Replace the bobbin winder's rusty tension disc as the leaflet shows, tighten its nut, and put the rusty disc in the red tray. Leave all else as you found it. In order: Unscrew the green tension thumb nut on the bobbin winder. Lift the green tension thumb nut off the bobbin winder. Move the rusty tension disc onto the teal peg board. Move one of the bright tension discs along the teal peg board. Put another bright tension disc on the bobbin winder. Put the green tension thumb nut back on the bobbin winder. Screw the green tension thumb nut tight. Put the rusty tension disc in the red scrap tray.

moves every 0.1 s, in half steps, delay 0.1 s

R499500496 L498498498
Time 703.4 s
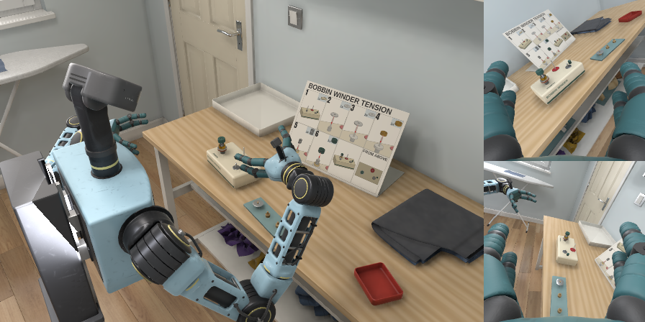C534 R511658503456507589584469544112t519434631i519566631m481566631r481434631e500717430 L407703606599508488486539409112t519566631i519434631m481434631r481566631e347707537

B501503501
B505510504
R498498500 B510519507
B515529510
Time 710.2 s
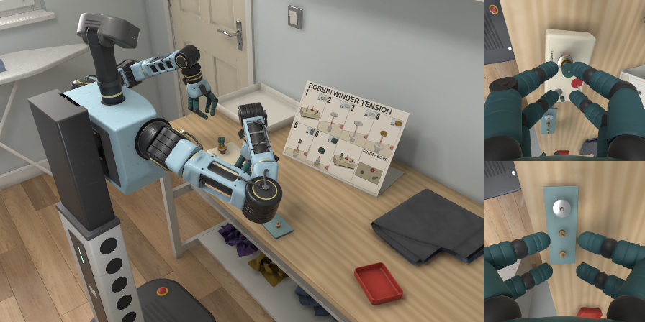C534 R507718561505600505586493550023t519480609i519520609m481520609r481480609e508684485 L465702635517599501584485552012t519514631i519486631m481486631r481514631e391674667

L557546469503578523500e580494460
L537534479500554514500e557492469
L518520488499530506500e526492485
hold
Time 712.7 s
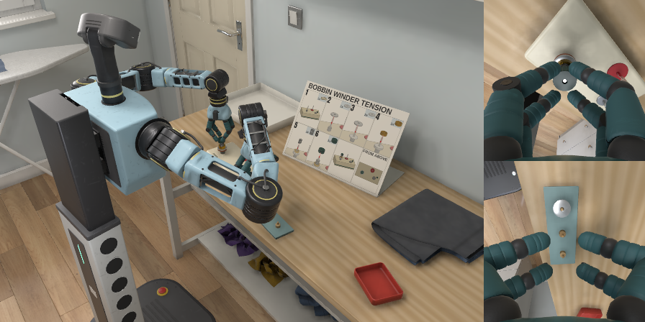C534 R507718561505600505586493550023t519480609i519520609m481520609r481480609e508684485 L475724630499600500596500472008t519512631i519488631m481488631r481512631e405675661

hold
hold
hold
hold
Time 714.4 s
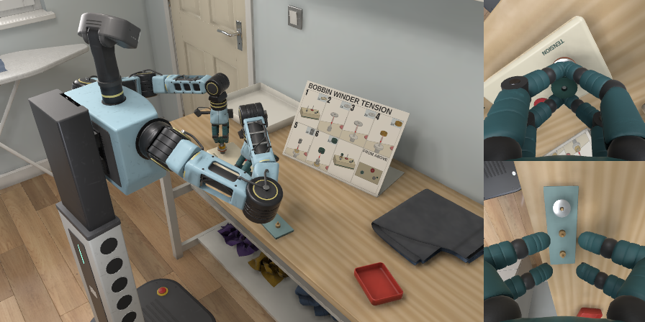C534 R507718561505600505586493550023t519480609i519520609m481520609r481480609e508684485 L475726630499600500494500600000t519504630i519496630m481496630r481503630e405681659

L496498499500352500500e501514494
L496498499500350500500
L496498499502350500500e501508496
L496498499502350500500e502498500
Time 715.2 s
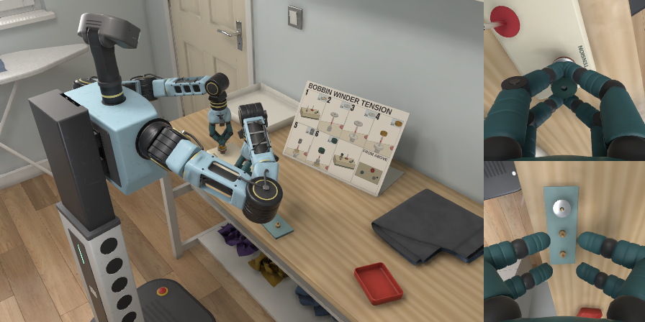C534 R507718561505600505586493550023t519480609i519520609m481520609r481480609e508684485 L475726630500600500403500474000t519503630i519496631m481496630r481503630e405685658

L496498499500350500500e500498500
L496498499500350500500e500496502
L496498501500352500500e502494502
L496496501500352500500
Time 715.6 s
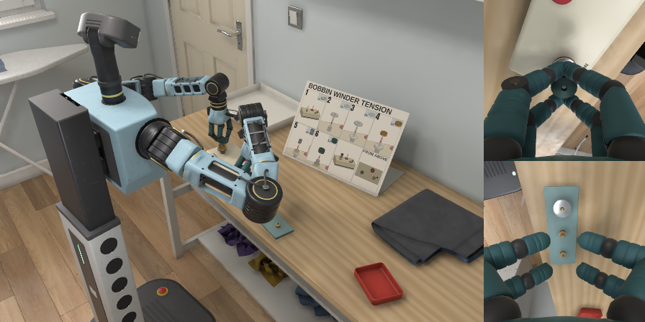C534 R507718561505600505586493550023t519480609i519520609m481520609r481480609e508684485 L475726630499600500459500409000t519503630i519496631m481496630r481503630e405685658

L496498501500352500500i500521487
L496498499502350500500
L496498499502358500500r500481488e503516490
L496498499502400500500
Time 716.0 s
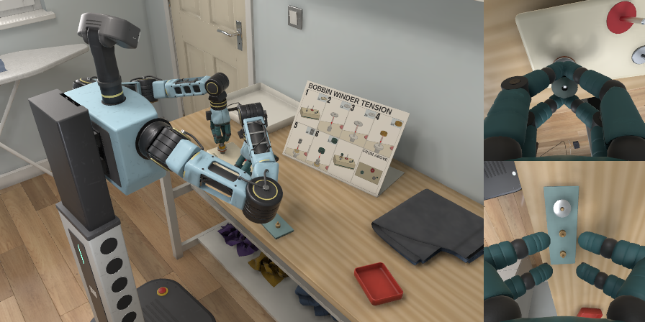C534 R507718561505600505586493550023t519480609i519520609m481520609r481480609e508684485 L475726630499600500545500411000t520503630i519496631m481497630r481503630e405687657

hold
hold
L496498499500496500500
hold
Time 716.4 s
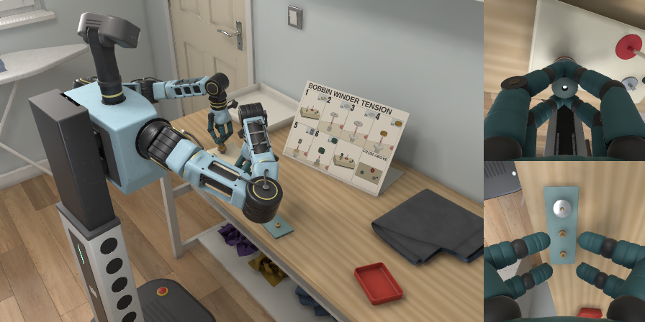C534 R507718561505600505586493550023t519480609i519520609m481520609r481480609e508684485 L475726630499600500571500430000t520504630i519496631m481497630r481503630e405688656

hold
hold
L498498500500502498500t499489494i500518489m500517490r500483490
L498498500500512498500t499496498i500509495m500507496r500492496
L496498499500552500500t499505501i500497500m500496500r500503500
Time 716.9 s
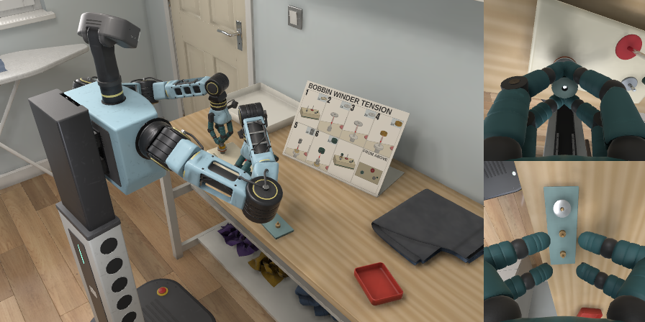C534 R507718561505600505586493550023t519480609i519520609m481520609r481480609e508684485 L475726630500600500571500430000t519503630i519496630m481497630r481503630e405688656

L496498499500598500500t499508502i500493501m500492502r500508501
L498496500500630500500t499508502i500492501m500490502r500509501
L498496500498642500500t499507501i500493501m500491502r500508501
L498498500498646500500t499505501i500495501m500493502r500506501e501476510
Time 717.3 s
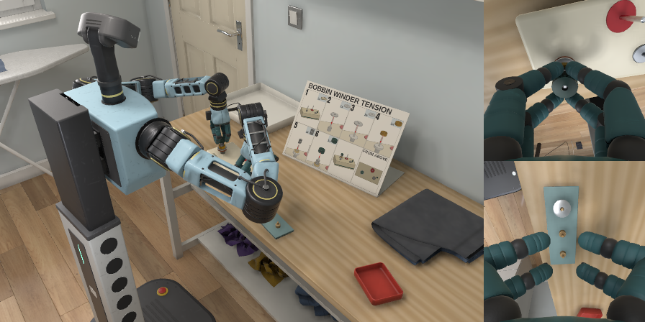C534 R507718561505600505586493550023t519480609i519520609m481520609r481480609e508684485 L475726630500600500523500403004t519510631i519490631m481491631r481510631e405686657

L498498502500646500500t500501500i500499500m500499500r500501500
L498500502500646500500t500499500i500501500r500499500
L496500499500646500500r500498500
L498498500498646500500m500502500
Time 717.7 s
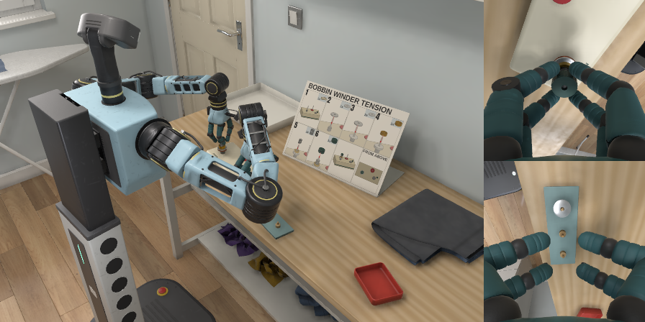C534 R507718561505600505586493550023t519480609i519520609m481520609r481480609e508684485 L475726631500600500440500420008t518512631i519488631m481488631r481512631e405683658

L498498500498648500500m500501500e499480506
L498498500498648500500
L498500500500646500500
L498500500500646500500
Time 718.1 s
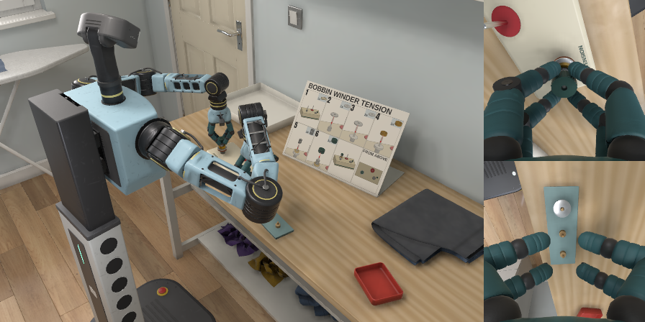C534 R507718561505600505586493550023t519480609i519520609m481520609r481480609e508684485 L475726630500600500400500495007t518511631i519489631m481489631r481511631e405680660

L498500500500646500500
L498498500500646500500
L498498500500646500500e504482503
L496498499500648500500
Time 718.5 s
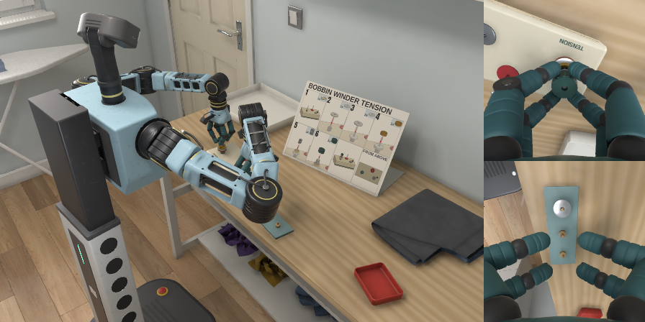C534 R507718561505600505586493550023t519480609i519520609m481520609r481480609e508684485 L476726630500600500432500573007t518511631i519489631m481489631r481511631e405678660

L496498501500648500500
L498498502500646500500
L498500500500646500500
L498500500500646500500
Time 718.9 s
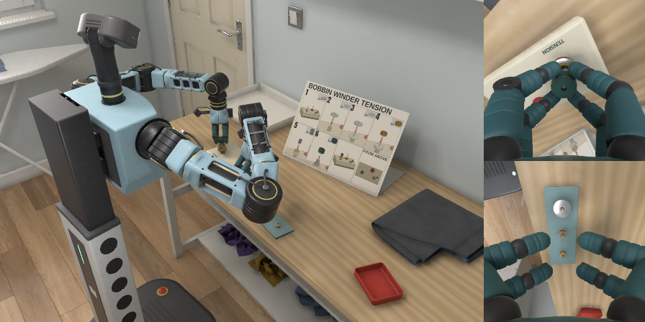C534 R507718561505600505586493550023t519480609i519520609m481520609r481480609e508684485 L475726631500600500513500599007t518511631i519489631m481489631r481511631e405675661

L498498500500646500500e504486501
L498498500500646500500
L496498499500648500500
L496498499500648500500
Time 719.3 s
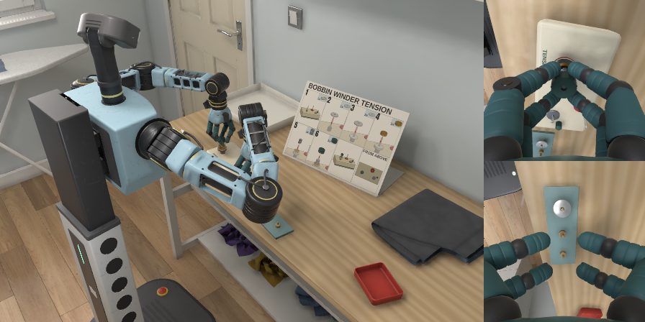C534 R507718561505600505586493550023t519480609i519520609m481520609r481480609e508684485 L476726630499600500585500553007t518511631i519489631m481489631r481511631e405674661

L496498499500640500500
L498500500500598500500
L498500500
hold
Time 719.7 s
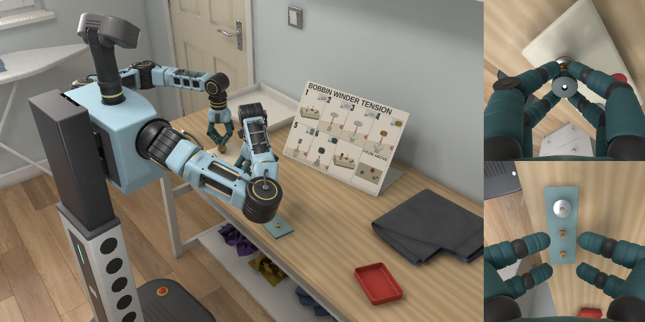C534 R507718561505600505586493550023t519480609i519520609m481520609r481480609e508684485 L475726630499600500599501483007t518511631i519489631m481489631r481511631e405673661

hold
hold
Lt500495500i500505500m500506500r500495500
L498498500500490500500e498494502
L498498500500448500500t500494500i500506500r500495500e500498500
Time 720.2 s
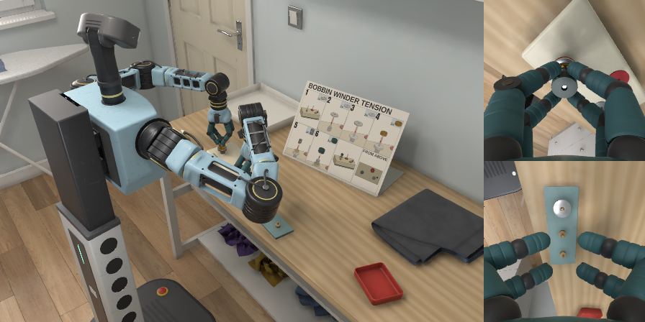C534 R507718561505600505586493550023t519480609i519520609m481520609r481480609e508684485 L475726630499600500598501480003t518510631i519490631m481491631r481510631e405673661

L498498500500402500500t500498499i500502499m500503499r500498499
L498500500500370498500t500493497i500508496m500509496r500492496
L496500499500358498500t500490495i500513494m500515493r500487494e496506501
L496498499500354500500t500489495i500515493m500516492r500486493
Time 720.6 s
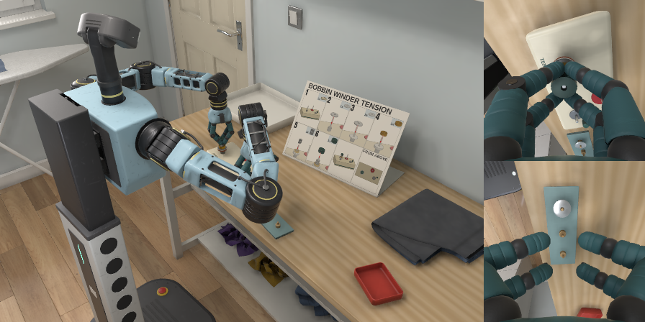C534 R507718561505600505586493550023t519480609i519520609m481520609r481480609e508684485 L476726630500600500593500536000t519507631i519493631m481493631r481506631e405673661

L498498500500352500500m500515493r500487494
L498496500500352500500i500511495m500512494
L498496502500352500500
L498496502500352500500e500508498
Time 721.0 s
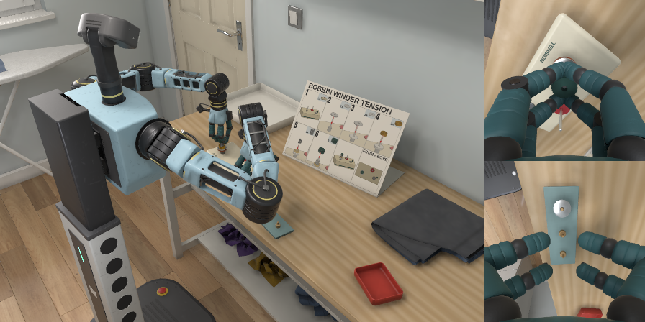C534 R507718561505600505586493550023t519480609i519520609m481520609r481480609e508684485 L475726630500600500532500595000t519504630i519496630m481496630r481503630e405674661

L498496500500352500500
L498498500500352500500
L498498500500352500500
L496496499500354500500
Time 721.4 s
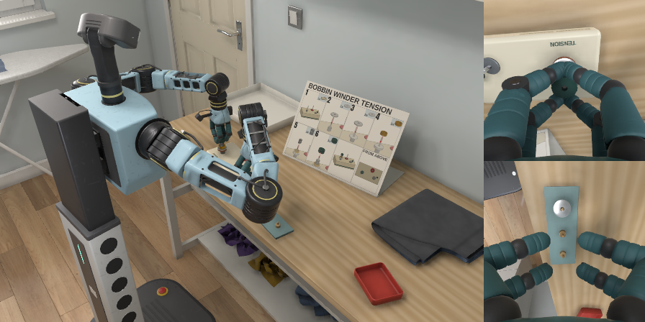C534 R507718561505600505586493550023t519480609i519520609m481520609r481480609e508684485 L476726630500600500447500585000t519504630i519497630m481496630r481503630e405676660

L496496499500354500500e500508498
L496498499500354500500
L498496500500352500500
L498496500502352500500
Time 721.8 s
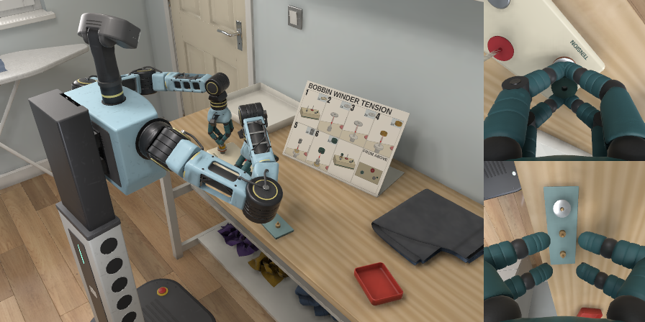C534 R507718561505600505586493550023t519480609i519520609m481520609r481480609e508684485 L475726630499600500401499514000t519504630i519496630m481496630r481503630e405678660

L496496499502352500500
L496498499500352500500e501512496
L496498499500352498500
L496496499500354498500
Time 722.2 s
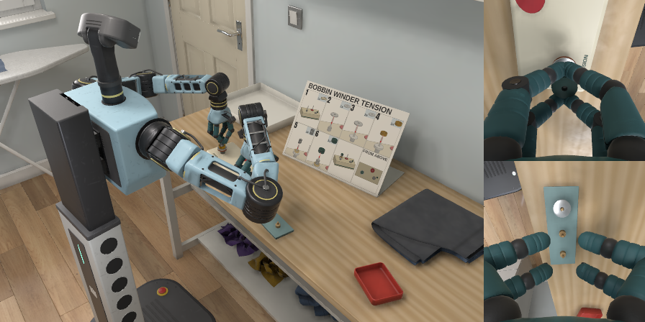C534 R507718561505600505586493550023t519480609i519520609m481520609r481480609e508684485 L475726630499600500426499432000t519504630i519497630m481496630r481503630e405681659

L498496500502354500500
L498496500502352500500
L498496500500352500500
L498498500500352500500e501516492
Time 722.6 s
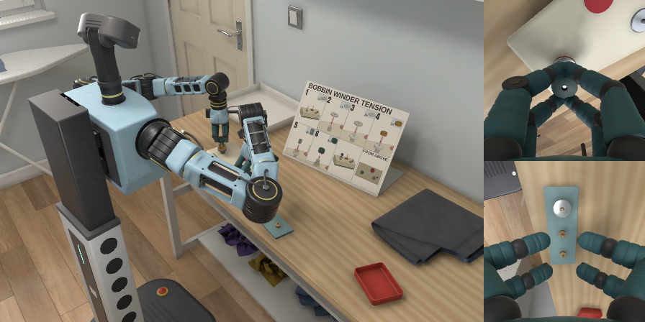C534 R507718561505600505586493550023t519480609i519520609m481520609r481480609e508684485 L475726631499600500505500400000t519504630i519497630m481496630r481503630e405684658

L498496500500362500500
L498498500502402500500
L498498500502448500500
hold
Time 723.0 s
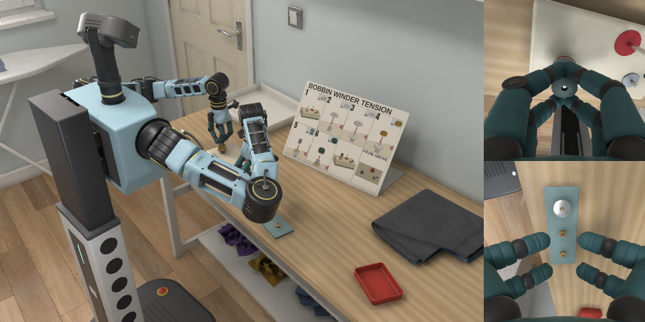C534 R507718561505600505586493550023t519480609i519520609m481520609r481480609e508684485 L475726630500600500570500429000t519504630i519497630m481496630r481503630e405687656

Lt499495498i500509495m500510495r500492496
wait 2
Lt500494497i500510495r500491495
Lt500495498i500508496m500509496r500493497
L498496500t500496498i500507496m500507496r500494497
hold
Li500507497m500508496
Lt499496498i500508497r500493497
